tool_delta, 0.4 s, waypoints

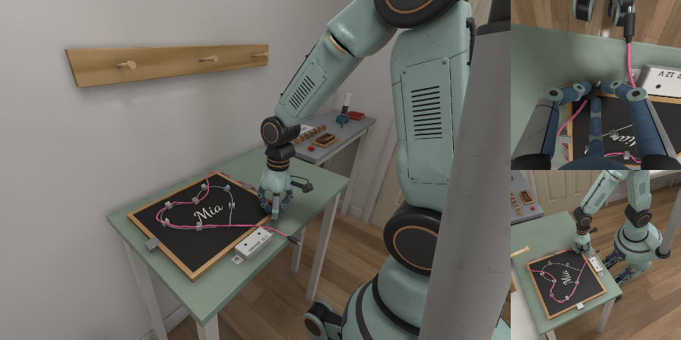R 70 460 560, 1 100 -1, -90 0 -44, 19, tips 0 -17 147, 15 9 147, -16 10 147. Base. Camera 1271, 2 50 87, 100 -3 0

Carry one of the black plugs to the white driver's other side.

R500500500500500500481t500510496i487493494m513492493 B500500500
